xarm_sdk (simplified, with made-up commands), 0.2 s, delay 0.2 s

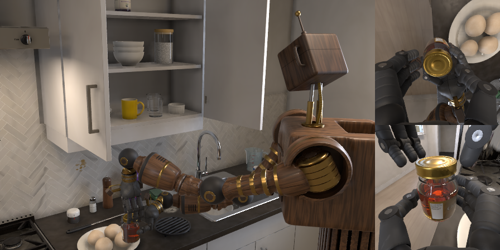R 722 56 164, 40 91 -14, 92 -40 4, 61, tips 0 -39 144, 23 39 146, 0 40 147, -23 39 146. L 725 65 232, 1 -5 -100, 62 -78 4, 66, tips 0 43 145, 23 -41 147, 0 -41 147, -23 -41 147. Camera 320 1378 918, 13 -96 -23, -99 -14 1
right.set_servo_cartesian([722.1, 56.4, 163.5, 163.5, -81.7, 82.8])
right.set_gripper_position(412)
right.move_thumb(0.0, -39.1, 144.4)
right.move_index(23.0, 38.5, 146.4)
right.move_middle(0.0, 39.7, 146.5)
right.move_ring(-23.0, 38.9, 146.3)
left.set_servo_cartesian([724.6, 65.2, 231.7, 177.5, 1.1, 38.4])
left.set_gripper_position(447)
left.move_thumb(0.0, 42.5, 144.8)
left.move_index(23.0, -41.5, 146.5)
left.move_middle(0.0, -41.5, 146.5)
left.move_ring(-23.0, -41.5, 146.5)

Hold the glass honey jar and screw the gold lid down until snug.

right.set_servo_cartesian([721.5, 56.4, 164.8, 163.1, -81.7, 83.2])
right.set_gripper_position(312)
right.move_thumb(0.0, -4.2, 133.4)
right.move_index(23.0, 20.0, 142.9)
right.move_middle(0.0, 19.1, 142.7)
right.move_ring(-23.0, 18.6, 142.5)
left.set_servo_cartesian([723.9, 65.0, 222.5, 177.5, 1.1, 38.4])
left.set_gripper_position(444)
left.move_thumb(0.0, 40.7, 144.8)
left.move_index(23.0, -39.6, 146.5)
left.move_middle(0.0, -39.6, 146.5)
left.move_ring(-23.0, -39.6, 146.5)
